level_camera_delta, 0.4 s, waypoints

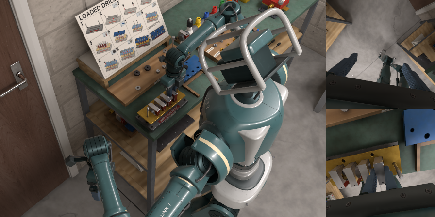R 86 1203 1018, 0 100 0, 68 0 74, 19. L -154 1100 544, 0 100 0, 19 0 98, 110. Base. Camera 1286, 3 79 61, 100 -4 0

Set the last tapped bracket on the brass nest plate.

R500509500500500500490 L500500500 B500500500
